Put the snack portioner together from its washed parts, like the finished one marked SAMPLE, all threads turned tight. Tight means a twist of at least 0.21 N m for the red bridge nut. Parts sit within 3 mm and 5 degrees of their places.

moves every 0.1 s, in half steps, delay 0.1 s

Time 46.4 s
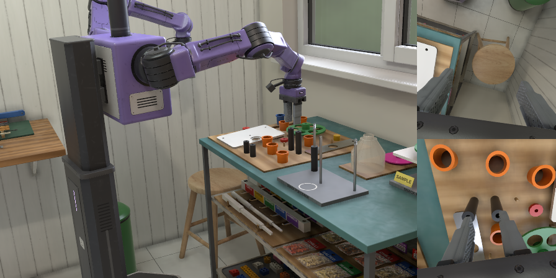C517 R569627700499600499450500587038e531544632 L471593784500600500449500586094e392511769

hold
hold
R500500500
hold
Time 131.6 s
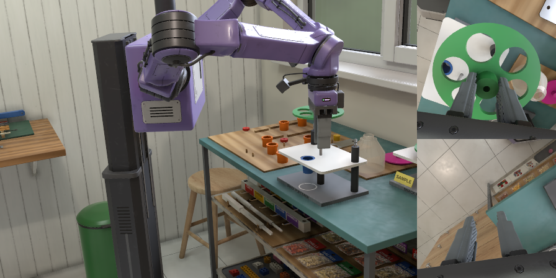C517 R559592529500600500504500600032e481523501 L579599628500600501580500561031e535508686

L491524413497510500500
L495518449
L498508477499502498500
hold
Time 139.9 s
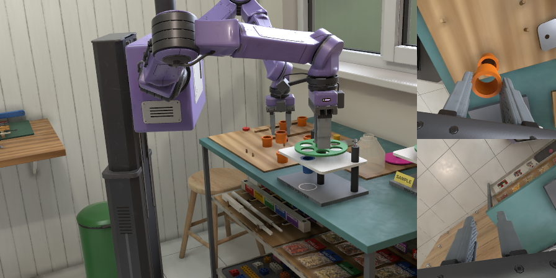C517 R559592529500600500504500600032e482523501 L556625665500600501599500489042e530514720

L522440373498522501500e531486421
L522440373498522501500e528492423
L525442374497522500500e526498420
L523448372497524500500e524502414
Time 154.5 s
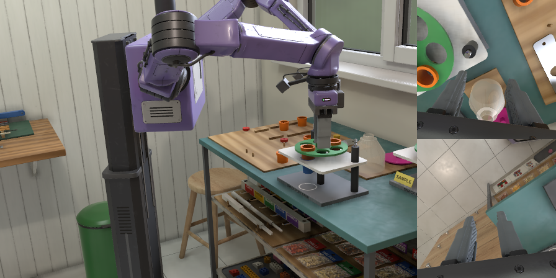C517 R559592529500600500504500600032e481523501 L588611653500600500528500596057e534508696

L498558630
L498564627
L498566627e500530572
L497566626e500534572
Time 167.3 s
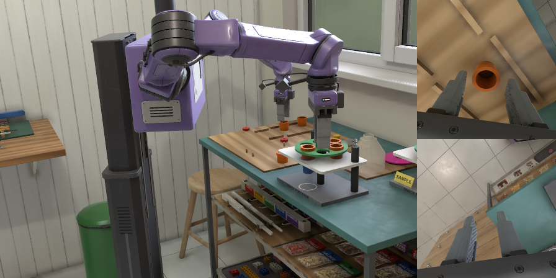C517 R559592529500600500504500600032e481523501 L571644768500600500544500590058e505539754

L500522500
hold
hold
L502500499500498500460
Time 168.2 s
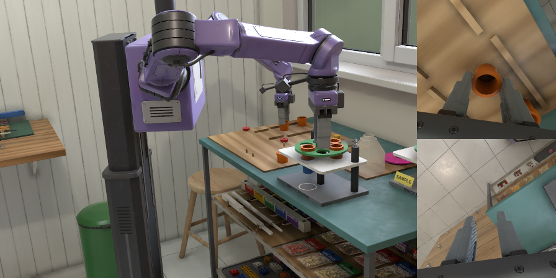C517 R559592529500600500504500600032e482523501 L572646768500600500544500590042e506540754

hold
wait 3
L500476493
L499454478e484476502
L500442446500506500500
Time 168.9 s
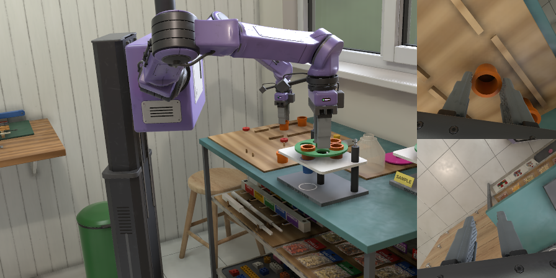C517 R560592529500600500504500600032e482523501 L572643767500600500544500590042e505538754

L497446411500514500500
L496454385498518501500
L495458373498518501500e510442476
L494462369498518501500e513448473
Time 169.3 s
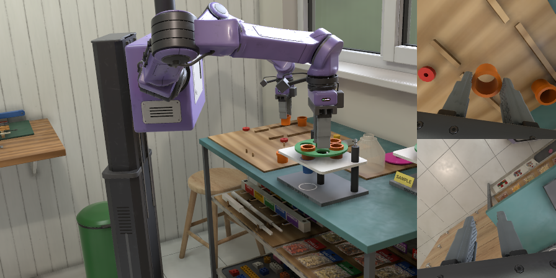C517 R559592529500600500504500600032e481523501 L571635750500600500551499586042e505529751

L494462366498518501500e516454471
L496462365498518501500e523456466
L496462365500518500500e526458464
L496464365500518500500
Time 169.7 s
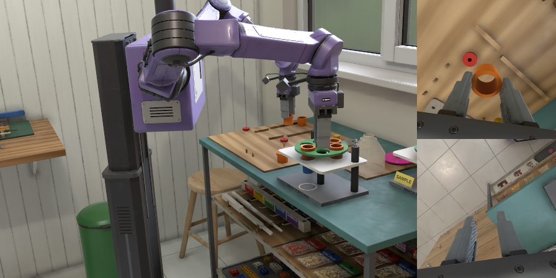C517 R559592529500600500504500600032e482523501 L571628728500600501560499580042e508520746

L494464366500520500500
L494464366498518501500e536464451
L496464365498518501500e537468449
L496464365498518501500
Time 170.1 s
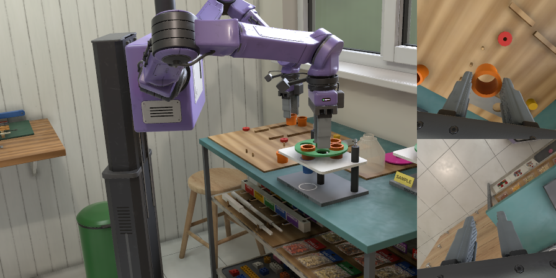C517 R559592529500600500504500600032e482523501 L570621702500600501569499572042e514513737

L496464365497518500500
L496462365497518500500
L496464365497518500500e538476433
L496462365498518501500e538480430
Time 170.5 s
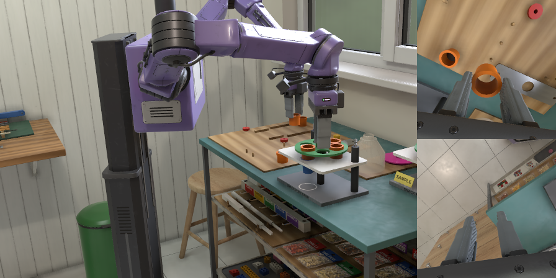C517 R559592529500600500504500600032e481523501 L569616683500600501575499566042e521508725

L496464365498520501500e537484429
L496462365498520501500e534484424
L498464364497518500500e530486419
L496464362497518500500e529490417
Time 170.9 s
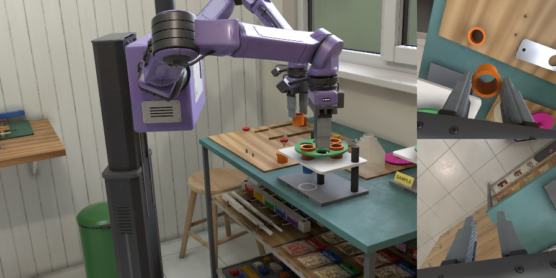C517 R559592529500600500504500600032e482523501 L569609658500600501583499556042e527505712

L496468362497520500500e529496414
L496474362497520500500e529502410
L496482362498518501500e528510406
L496496365497518500500e530520404
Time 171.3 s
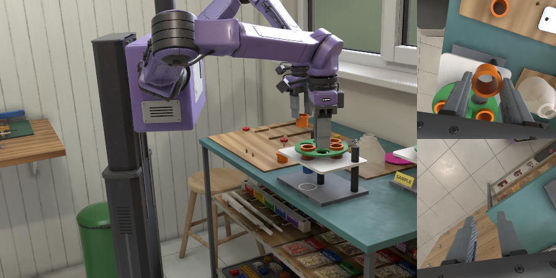C517 R559592529500600500504500600032e482523501 L568605638500600501588499547042e531504697

L497512376497516500500e529528407
L497534411497512500500e527530428
L501546450e523530454
L502538482
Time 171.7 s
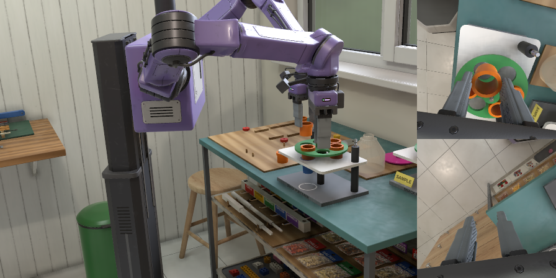C517 R559592528500600500504500600032e482523501 L568610621500600501591500541042e536509684

L502522496
hold
hold
hold
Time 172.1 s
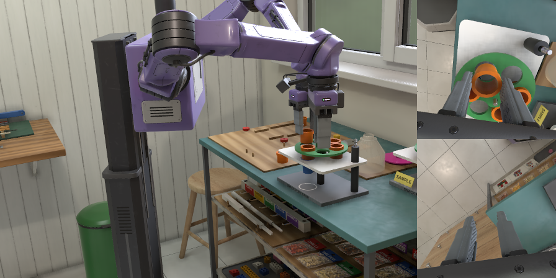C517 R559592529500600500504500600032e482523501 L568612620500600500591500540042e537510683

hold
L500500500498500497500
L500502500494500492500
L498504501492500489500
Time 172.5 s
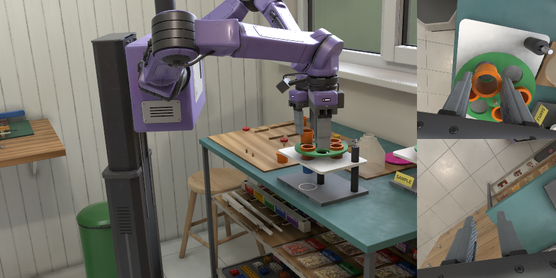C517 R559592529500600500504500600032e482523501 L568613620503600498591498541042e537510683

L496506501491500487500
L496508501492500489500
L496510501
L497512502
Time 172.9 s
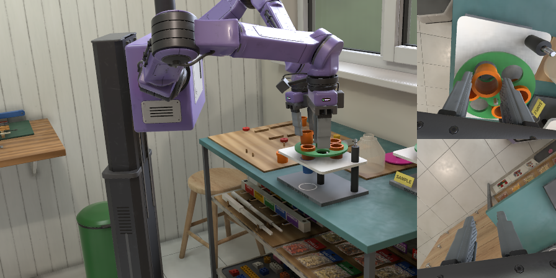C517 R559592529500600500504500600032e482523501 L567614620509599494591495541042e535507684

L497514502502500503500
L501514502505500506500
L503512500507500510500
L506510498508500511500
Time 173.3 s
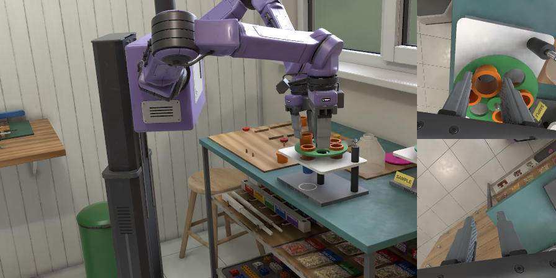C517 R559592529500600500504500600032e482523501 L567616621506600496591496541042e536509683

L504512499508500511500
L504512499506500508500
L500514500
L500514500
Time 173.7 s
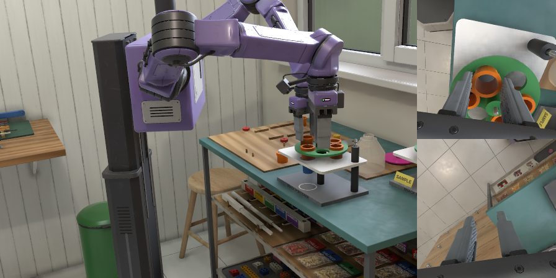C517 R559592529500600500504500600032e481523501 L568618621500600500591500540042e538513681

L500514500
L500514500
L500512500500500500510
hold
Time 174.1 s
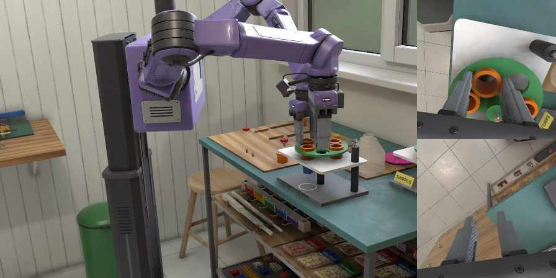C517 R559592529500600500504500600032e481523501 L568621620500600500591500540053e539514680

hold
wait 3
L501476504
L502452516500500500505
L507434544e481468558
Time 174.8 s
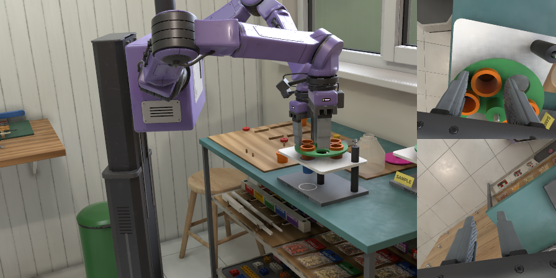C517 R560592529500600500504500600032e482523501 L568619621500600500591500540052e538512681

L511432576e477466584
L516450607e475474599
L519472625e475484605
L519496632e478496602
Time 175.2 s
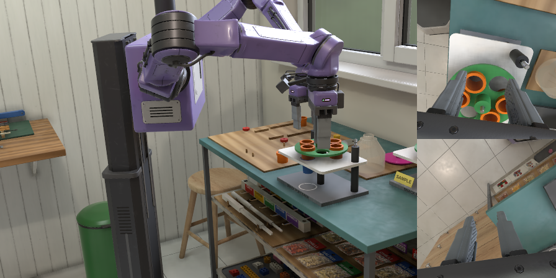C517 R559592529500600500504500600032e481523501 L570609634501600500591500540057e534507697

L520510634e478506600
L520520634e478514595
L520526634e477520591
L520530634e474524588
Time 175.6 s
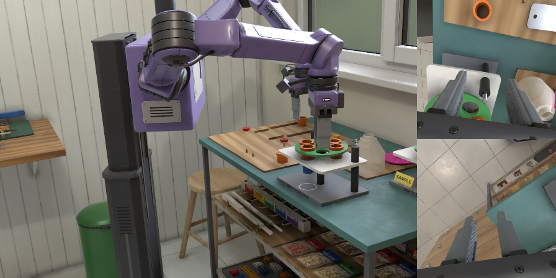C517 R559592529500600500504500600032e481523501 L573610656500600500591500540057e530509713

L520530634e472528584
L520530634e470532581
L519530632e467534578
L519530632e467538573
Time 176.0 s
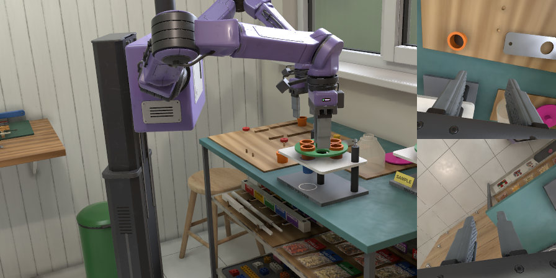C517 R559592529500600500504500600032e481523501 L577616681500600499591500540057e525514728

L520530634e465540567
L520530634e464542563
L520530634e465542557
L520530634e469544552
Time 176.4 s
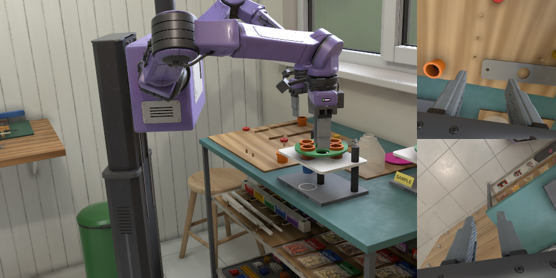C517 R559592529500600500504500600032e481523501 L580620701500600500592500540057e519521739

L520530634e471544546
L519530632e475548540
L521528631
L521528631
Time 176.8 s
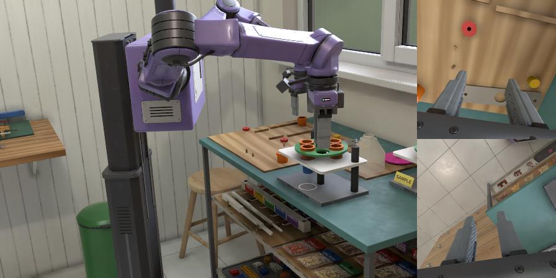C517 R559592529500600500504500600032e481523501 L584626726500600500592500540057e514529747

L522528632
L520530634
L522530632e507544510
L521530631
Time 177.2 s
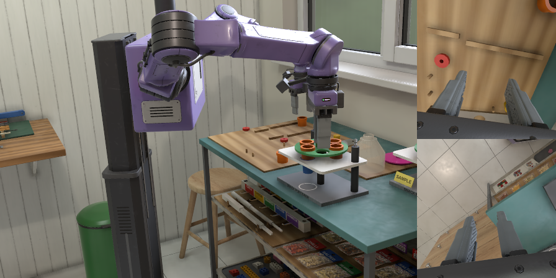C517 R559592529500600500504500600032e481523501 L587630745500600500592500540057e513536749

L521530631
L521534628
L521536621
L518536600
